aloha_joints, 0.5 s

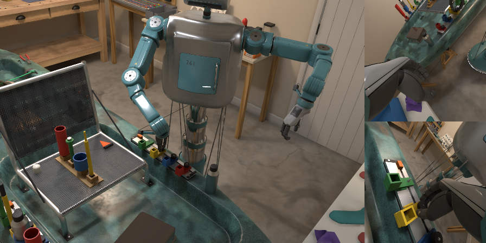R joints 54 13 -80 60 84 -98 -133, 361 -110 31, 1 1 -100, -100 0 -1, 24, tips 16 27 125, 24 66 125, 7 66 126. L joints 54 88 -58 104 96 -68 -26, 364 459 247, -24 20 -95, -73 61 31, 40, tips 15 -19 124, 24 -74 125, 6 -74 126. Torso joints 467. Base. Camera 1637 217 1066, -82 -15 -55, -22 97 6
[0.946, 1.537, -1.008, 1.811, 1.670, -1.184, -0.459, 0.41, 0.015, -0.019, 0.124, 0.024, -0.074, 0.125, 0.006, -0.074, 0.126, 0.949, 0.221, -1.389, 1.051, 1.473, -1.711, -2.321, 0.25, 0.016, 0.027, 0.125, 0.024, 0.066, 0.125, 0.007, 0.066, 0.126, 0.467, 0.000, 0.000, 0.000]

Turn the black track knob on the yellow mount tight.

[0.944, 1.537, -1.009, 1.809, 1.672, -1.181, -0.462, 0.41, 0.016, -0.020, 0.124, 0.024, -0.074, 0.125, 0.006, -0.073, 0.125, 0.818, 0.421, -1.212, 1.259, 1.543, -1.434, -1.771, 0.06, 0.017, 0.040, 0.121, 0.023, 0.061, 0.125, 0.007, 0.058, 0.123, 0.467, 0.000, 0.000, 0.000]
